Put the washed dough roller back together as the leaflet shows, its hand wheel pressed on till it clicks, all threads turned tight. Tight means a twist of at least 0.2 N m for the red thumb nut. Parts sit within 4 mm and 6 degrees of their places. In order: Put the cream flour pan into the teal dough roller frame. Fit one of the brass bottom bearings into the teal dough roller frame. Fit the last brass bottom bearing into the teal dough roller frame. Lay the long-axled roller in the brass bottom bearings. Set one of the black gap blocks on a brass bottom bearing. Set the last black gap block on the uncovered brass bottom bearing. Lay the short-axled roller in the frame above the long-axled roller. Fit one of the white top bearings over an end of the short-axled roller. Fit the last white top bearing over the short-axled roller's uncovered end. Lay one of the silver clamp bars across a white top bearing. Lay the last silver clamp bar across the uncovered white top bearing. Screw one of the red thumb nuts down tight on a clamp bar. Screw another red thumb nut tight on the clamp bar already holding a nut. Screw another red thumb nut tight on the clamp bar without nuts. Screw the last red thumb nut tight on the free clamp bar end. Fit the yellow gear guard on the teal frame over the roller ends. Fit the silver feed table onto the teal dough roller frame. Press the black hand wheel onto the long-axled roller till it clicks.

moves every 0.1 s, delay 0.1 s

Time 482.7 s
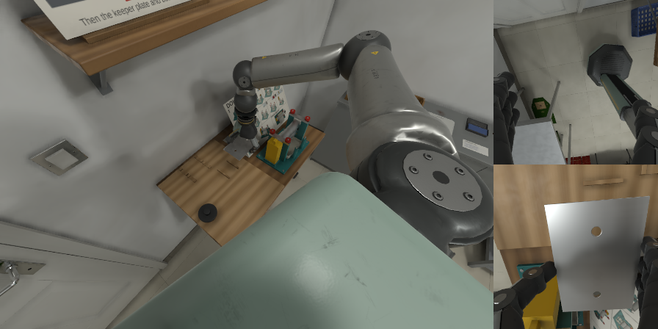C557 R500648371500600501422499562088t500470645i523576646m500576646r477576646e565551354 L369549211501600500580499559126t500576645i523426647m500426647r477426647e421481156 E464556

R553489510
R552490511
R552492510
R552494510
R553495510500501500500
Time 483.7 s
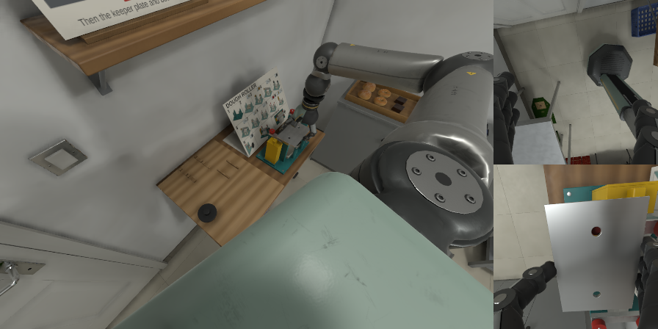C557 R561643384500600500422500563088t500470645i523576646m500576646r477576646e607552330 L369548211501600500580499559126t500576645i523426647m500426647r477426647e420481156 E464556

R547513509
R528528506
R509541504
R497540504
R493531505
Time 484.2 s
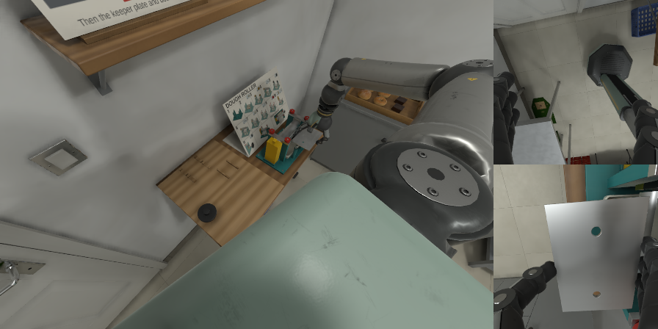C556 R574657388500600500422500563088t500470645i523576646m500576646r477576646e607553329 L369548211501600500580499559126t500576645i523426647m500426647r477426647e420481156 E464556

R494516502
hold
hold
hold
hold
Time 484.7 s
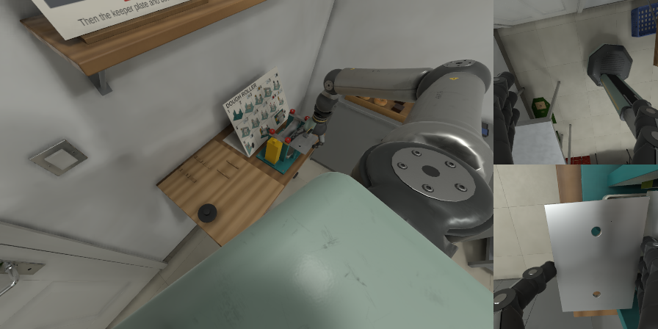C556 R573664389500600500422500563088t500470645i523576646m500576646r477576646e604555332 L369548211501600500580499559126t500576645i523426647m500426647r477426647e420481156 E464556

R499499500
R498499501
R496500501499500500500
R495500502e492498509
R495500502499500499500
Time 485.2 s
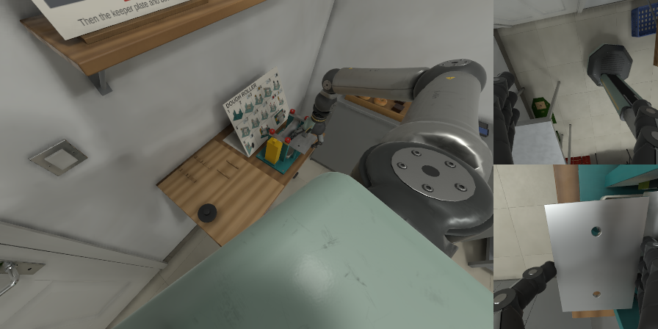C557 R572664390500600499422501563088t500470645i523576646m500576646r477576646e603555333 L369548211501600499580499559126t500576645i523426647m500426647r477426647e420481156 E464556

R496500502
Rt500509498i500498500r500497501
R498501500t500512498i500500499
R498504500t500513497r500498500
R498504500i500497501m500495502r500497501
